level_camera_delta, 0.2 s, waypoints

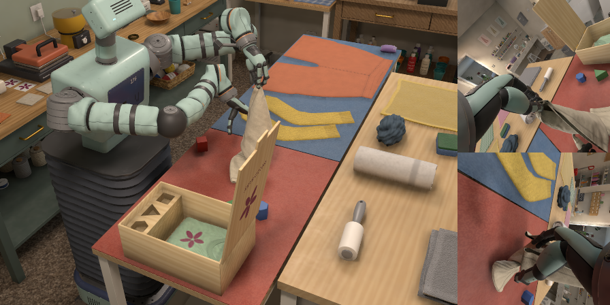R 19 899 1371, -5 80 -59, 96 20 18, 64, tips 13 1 104, 18 77 106, 3 78 105. L 72 702 1332, 10 99 -14, -59 17 79, 0, tips 13 -32 105, 18 -44 106, 3 -41 104. Base. Camera 1004, -2 58 81, 100 3 0

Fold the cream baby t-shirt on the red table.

R504504489501501500499t500500500i500500500m500500500 L500500500500500500500t505461477i497526485m501511493 B500500501
